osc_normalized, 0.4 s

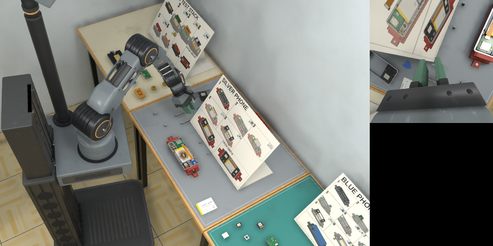R 498 198 98, 41 -38 -83, -70 -72 -1, 18. Base. Camera 105 -932 1560, 19 58 -80, 97 -24 6

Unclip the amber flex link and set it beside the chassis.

[-0.210, -0.493, -0.060, 0.024, 0.025, -0.455, 0.61, 0.000, 0.000, 0.000]
